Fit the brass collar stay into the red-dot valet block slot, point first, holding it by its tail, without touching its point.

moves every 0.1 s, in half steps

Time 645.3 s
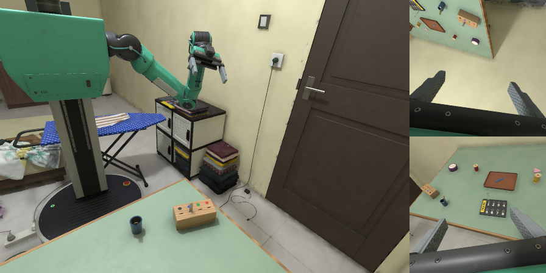C528 R385558320577553464457502410110e275591357 L505538433522550416591522536110e480587529

R498498501 L498498501
L493502494502502499500
L487508481507508496497
L479516465515514492500
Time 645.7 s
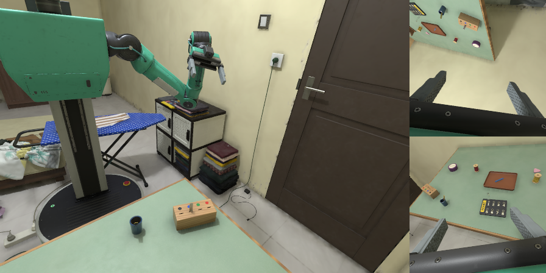C528 R385557320577553464457502410110e275591357 L503540430519553417592519534107e481586529

L471524450522520490497
L466528440524524488500
L464530439526526489500
L464530439526526489500e553432470
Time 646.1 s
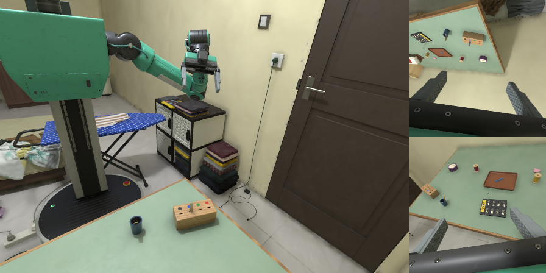C528 R385558320577553464457502410110e275591357 L497546417510566426598507519104e491573528

L464530439526526489496e550442450
L464528439526526489500e543464425
L466528440524526488497
L466528440524526488500
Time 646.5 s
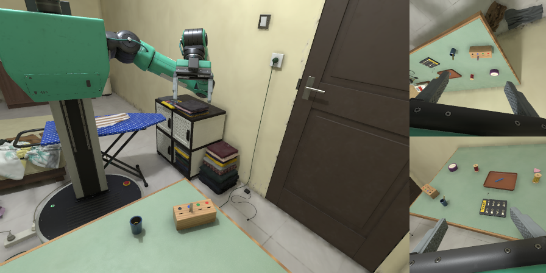C528 R385558320577553464457502410110e275591357 L491552406504577437600498503097e500565514

L466528440527526487500
L466526440527526487500
L464526437524526488496
L466528440524526488500e508474409
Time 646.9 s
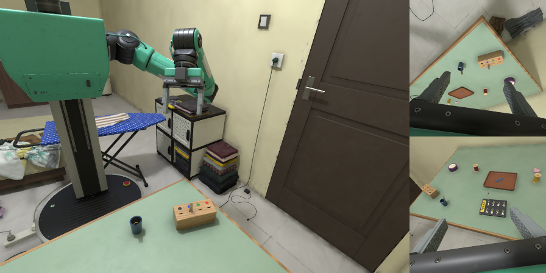C528 R385558320577553464457502410110e275590357 L483559391500589454598490480093e502564492

L468528440526526489500e512450416
L469526443527524487500e510444417
L468526440524524488495e504446418
L468526440524526488500e498446416
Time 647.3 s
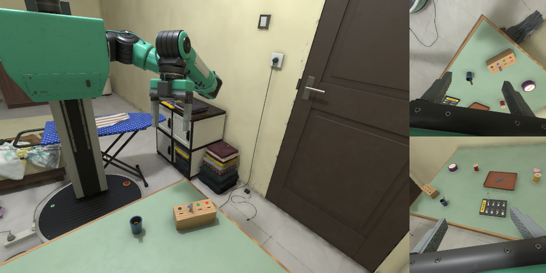C528 R385558320577553464457502410110e275590357 L476566378501596472591487460088e504553474

L470526441526526489500e494442415
L470526441526526489500e487438411
L471524441524524488495e478448412
L471524441524524488500e469454409
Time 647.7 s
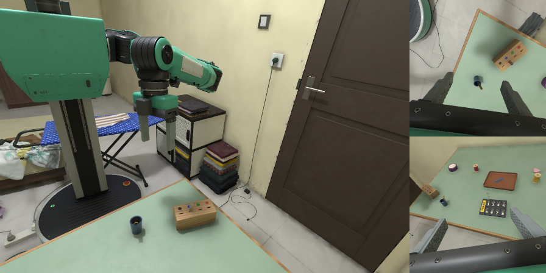C528 R385558320577553464457502410110e275590357 L470572365506599491581490442083e502541456

L470524441524526488500e463446408
L471524441524526488500e455450407
L471524441525526487496e444454406
L473526442527526487500e436462408
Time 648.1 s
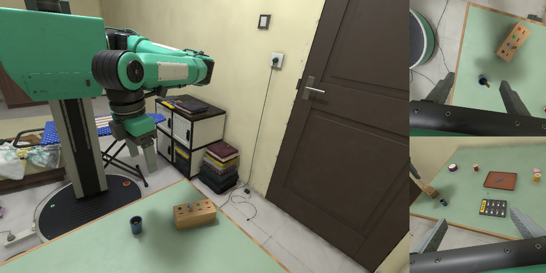C528 R385558320577553464457502410110e275590357 L464577352515599509567496426079e492531436

Re503506497 L473526442524524488497e427460407
L475526443524524488500e420470412
L479524446524526488496
L481530451524526488500
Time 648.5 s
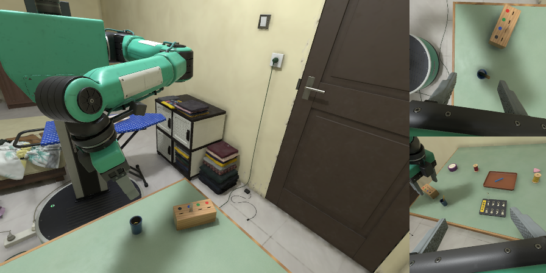C528 R385558320577553464457502410110e275591356 L460583341524595522554506416072e476525418

L484536456524526488496
L492542471522524488500
L503548490520522489500
L513546506515516492500
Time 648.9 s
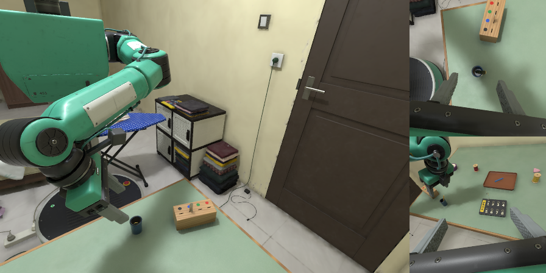C528 R385558320577553464457502410110e275591356 L458593334537587533539518410068e460529406

L513536512510510495500
L508518509505506497500
L503506505502504499497
L499500504
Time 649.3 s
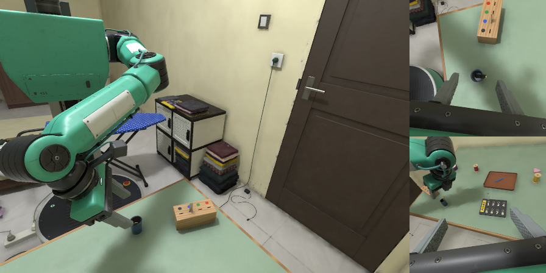C528 R385558320577553464457502410110e275591356 L460597335540584535535521409065e458532406

hold
hold
L501498502
hold
hold
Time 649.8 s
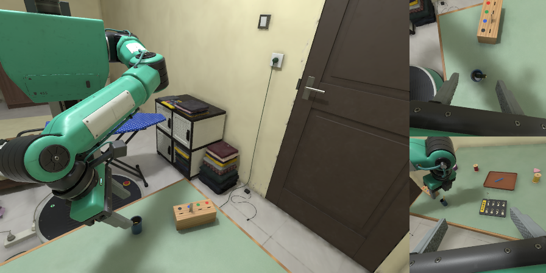C528 R385558320577553464457502410110e275591356 L460597335540585535536521409065e458532406

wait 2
L501498504
L500496506
L500496506
hold
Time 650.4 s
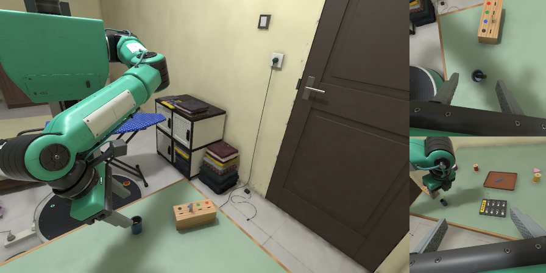C528 R385558320577553464457502410110e275591356 L460596335540585535535521409065e458531406

hold
L503512509500502500500
L506526514500506500495
L512534516500506500500
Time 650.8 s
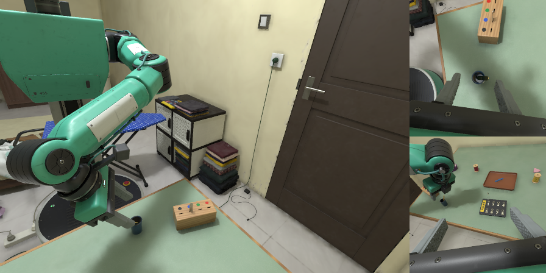C528 R385558320577553464457502410110e275591356 L461600337541584534533521408060e460533407

L514534517500504500496
L514528515500502500500
L509520511
L504508507
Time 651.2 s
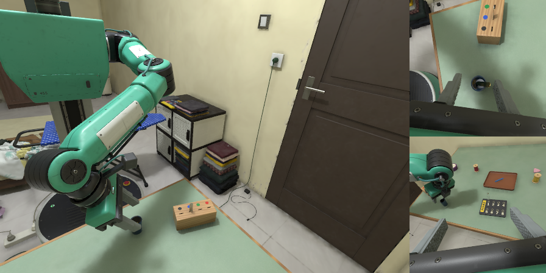C528 R385558320577553464457502410110e275591356 L463606339542584534532521408056e462536409

L501502504
L501498502
L501498502498500501460
L501498502498500499460
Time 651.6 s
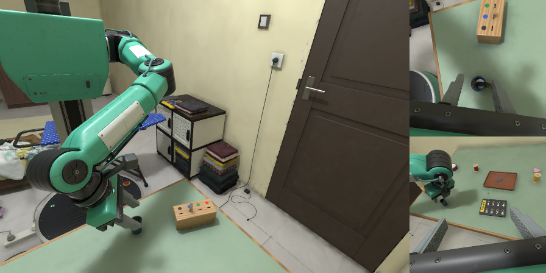C528 R385558320577553464457502410110e275591356 L463606339541585533532520407037e463536409

L501498504500500500460
L499498504500500500474
hold
hold
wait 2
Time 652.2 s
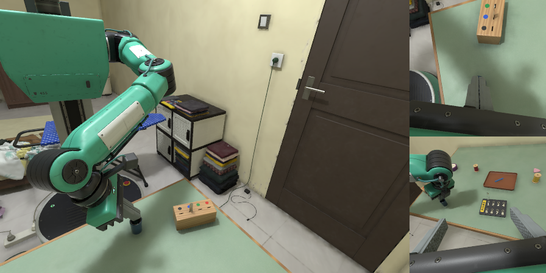C528 R385558320577553464457502410110e275591356 L463606339542585533532520407000e463536409

L502480501
L502460499
L508444500
L520438504498500499500
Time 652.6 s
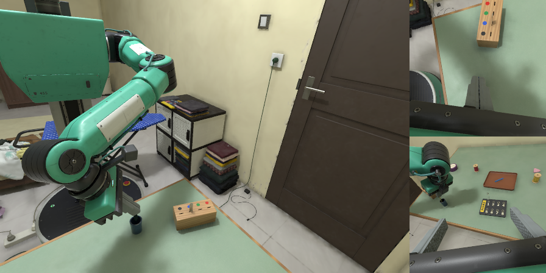C528 R385558320577553464457502410110e275591356 L464599339542585533532520407000e464532409

L543432511494500498500
L563436519492500498500
L582452526490498497500
L589470531490498497500
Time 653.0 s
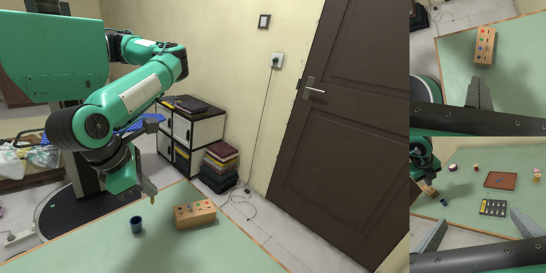C528 R385558320577553464457502410110e275591356 L474588341543585529532516407000e474524416

L594486534488498497500
L594494534488500497500
L594498536489500495500
L590502533489498495500
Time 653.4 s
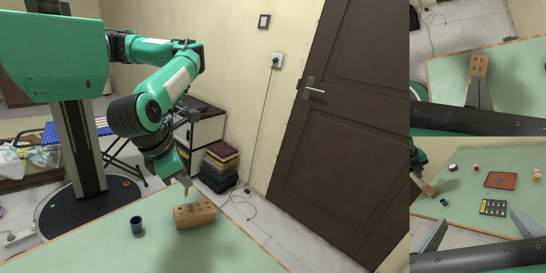C528 R385558320577553464457502410110e275591356 L496585348545586522533507406000e486521427

L575514529490498497500
L554526522492500498500
L531530514
L517522507496500499500
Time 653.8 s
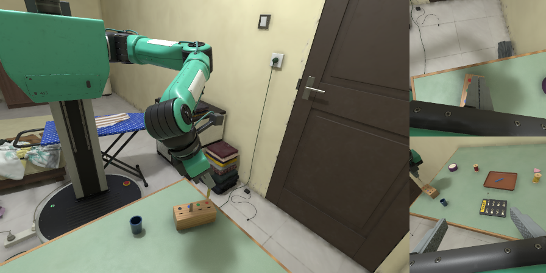C528 R385558320577553464457502410110e275591356 L508590352547587518534501406000e491523434

L505510504
hold
hold
L499498502
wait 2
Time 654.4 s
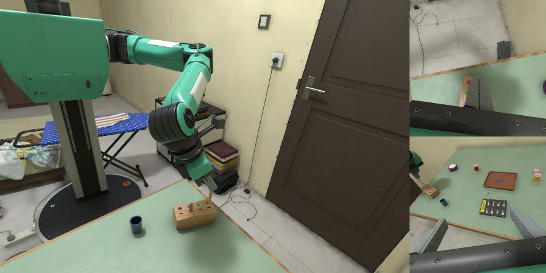C528 R385558320577553464457502410110e275591356 L509592353547587517534500406000e492524435

L498498501
hold
hold
hold
L500508500
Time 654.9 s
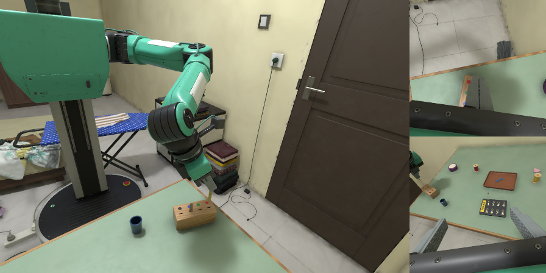C528 R385558320577553464457502410110e275591356 L509592353547587517534500406000e492524435

L501518498
L501520498
L502514501
hold
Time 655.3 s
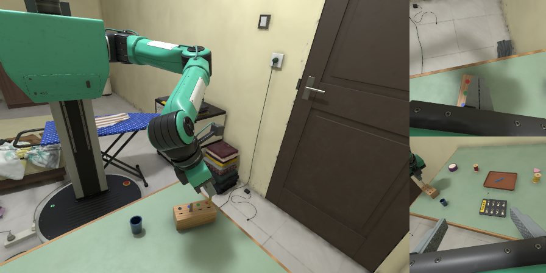C528 R385558320577553464457502410110e275591356 L509596352547587517534500406000e491526434

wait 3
L499498504
L499500504
L499508504
L499514502
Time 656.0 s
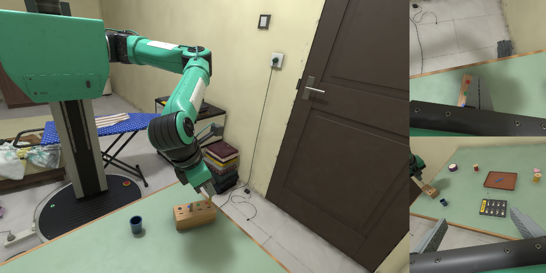C528 R385558320577553464457502410110e275591356 L509597352547587517534500406000e491527434

L499510502
hold
hold
L499510502
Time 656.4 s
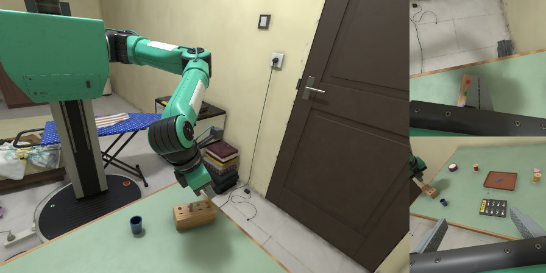C528 R385558320577553464457502410110e275591356 L509598352547587517534500406000e491527434

L499520502
L499526502
L499522502
L499518502
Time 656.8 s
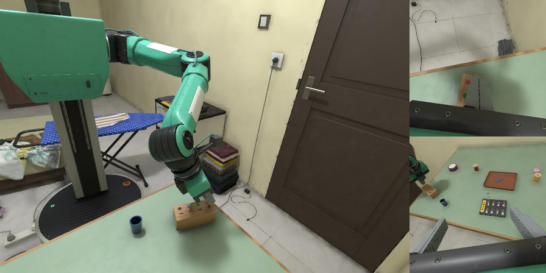C528 R385558320577553464457502410110e275591356 L509603352547587517534500406000e490530433

L499512502
hold
L499502504
hold
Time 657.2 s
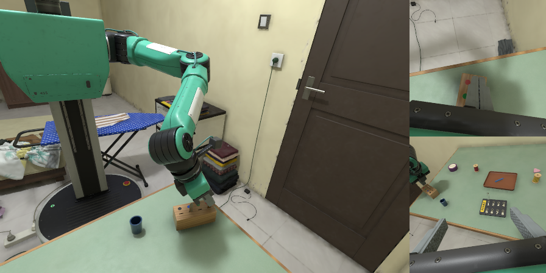C528 R385557320577553464457502410110e275591356 L509604352547587517534500406000e490531433

hold
L499502502500500500534
hold
hold
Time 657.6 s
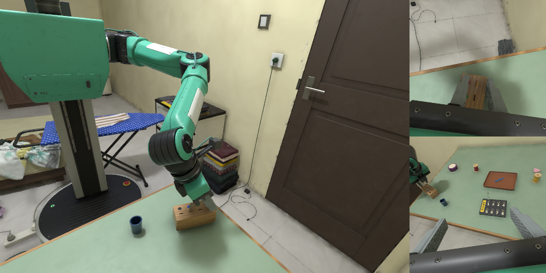C528 R385558320577553464457502410110e275591356 L509605352547586517534500406034e490531433

hold
L499494504500500500507
L499478502
L499458502498500499516
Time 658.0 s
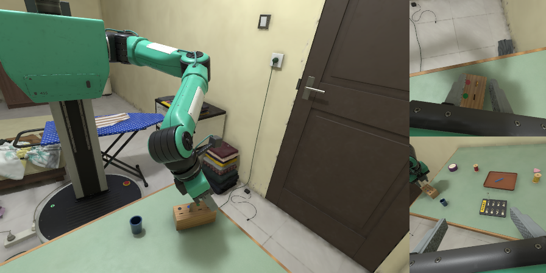C528 R385558320577553464457502410110e275591356 L509604352547586517534500406041e490530433

L496436507493500496500
L494426515486500492511
L490436518479500485500
L490452520474500482511
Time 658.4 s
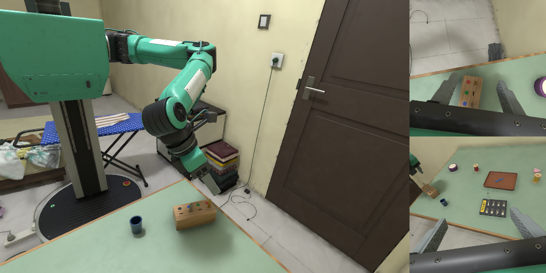C528 R385557320577553464457502410110e275591356 L508590354553585509533489406068e495523439

L487464521472500481500
L487464523472500483511
L485464523470500481500
L487462521470498481510
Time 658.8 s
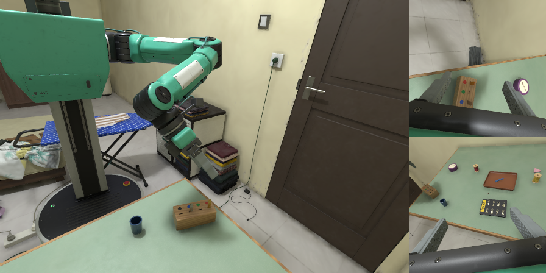C528 R385558320577553464457502410110e275591356 L505583358564576491530465411090e500519449

L487464521472498481500
L487462521474500482507
L488468519477500485500
L491474516481500488503
